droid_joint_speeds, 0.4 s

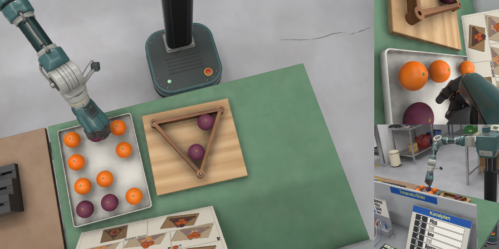R joints 98 83 -123 103 69 -31 -16, 500 -415 71, 16 -38 -91, 77 63 -13, 40, tips 15 9 124, 15 84 125, 6 43 74, -10 40 66, -21 39 60. Torso joints 765. Base. Camera 813 -193 1100, -24 6 -97, 25 97 0

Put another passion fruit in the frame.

[-0.15, -0.08, -0.03, -0.09, -0.14, 0.17, 0.14, 0.59, 0.000, 0.000, 0.000, 0.000, 0.000, 0.000, 0.000, 0.000, 0.000, 0.000, 0.000, 0.000, 0.000, 0.000, 0.000, 0.000, 0.000, 0.000, 0.000]
